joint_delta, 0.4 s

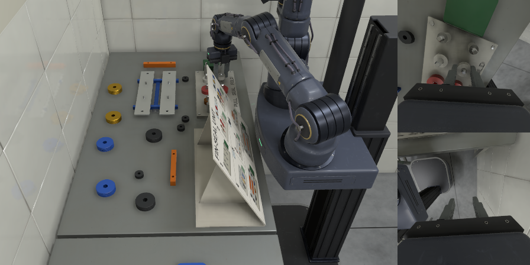R joints 89 -19 -9 130 0 50 -97, 29 -444 1043, 0 0 -100, -1 -100 0, 43. L joints -67 91 4 38 -11 70 -2, 272 -377 903, 0 0 -100, -97 -25 0, 31. Torso joints 579. Base. Camera 405 976 1759, -2 -76 -65, -100 3 0

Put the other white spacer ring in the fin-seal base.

L501511499500499489501469 B500500500
